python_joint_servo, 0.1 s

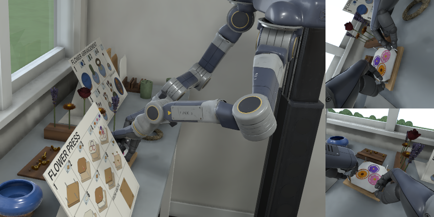R joints 20 28 -82 89 -6 -61 93, 473 76 56, 10 46 -88, 98 -22 0, 3, tips 15 38 124, 24 56 125, 6 56 125, -10 40 66, -22 39 60. L joints 61 62 -109 91 55 -34 -15, 511 195 53, 20 16 -97, -62 79 0, 1, tips 15 -35 124, 16 -58 126, 6 -44 74, -10 -41 66, -21 -39 60. Torso joints 647. Base. Camera 534 1426 730, -10 -92 -37, -99 8 9
right.servo_j([0.349, 0.494, -1.430, 1.546, -0.098, -1.062, 1.621])
right.gripper.move(0.003)
right.move_thumb(0.015, 0.038, 0.124)
right.move_index(0.024, 0.056, 0.125)
right.move_middle(0.006, 0.056, 0.125)
right.move_ring(-0.010, 0.040, 0.066)
right.move_little(-0.022, 0.039, 0.060)
left.servo_j([1.071, 1.089, -1.906, 1.586, 0.953, -0.595, -0.253])
left.gripper.move(0.001)
left.move_thumb(0.015, -0.035, 0.124)
left.move_index(0.016, -0.058, 0.126)
left.move_middle(0.006, -0.044, 0.074)
left.move_ring(-0.010, -0.041, 0.066)
left.move_little(-0.021, -0.039, 0.060)
torso.move(0.647)
base.move(0.000, 0.000, 0.000)

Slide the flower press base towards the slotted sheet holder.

right.servo_j([0.346, 0.490, -1.431, 1.547, -0.105, -1.065, 1.625])
right.move_index(0.024, 0.056, 0.126)
right.move_middle(0.006, 0.056, 0.126)
right.move_little(-0.021, 0.039, 0.060)
left.servo_j([1.079, 1.083, -1.905, 1.599, 0.923, -0.609, -0.232])
left.gripper.move(0.000)
left.move_thumb(0.015, -0.036, 0.124)
left.move_index(0.015, -0.058, 0.125)
left.move_middle(0.006, -0.044, 0.075)
left.move_little(-0.021, -0.038, 0.059)
